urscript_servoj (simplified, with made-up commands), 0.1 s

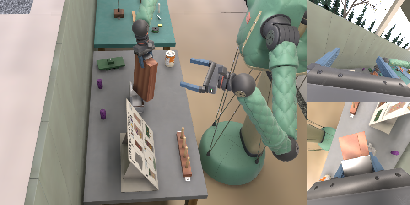R joints 94 19 -100 94 -73 71 124, 735 131 337, -17 24 -96, 80 60 0, 54. L joints 7 56 42 118 -86 62 0, 615 617 691, 89 -45 -7, -43 -88 22, 110. Torso joints 848. Camera 856 1574 1527, -8 -69 -72, -100 8 4
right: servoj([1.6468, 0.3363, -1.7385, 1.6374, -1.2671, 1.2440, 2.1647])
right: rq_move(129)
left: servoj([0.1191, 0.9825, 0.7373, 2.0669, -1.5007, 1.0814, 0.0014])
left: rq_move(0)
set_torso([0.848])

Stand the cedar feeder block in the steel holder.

right: servoj([1.6624, 0.3411, -1.7558, 1.6535, -1.2977, 1.1953, 2.3413])
right: rq_move(152)
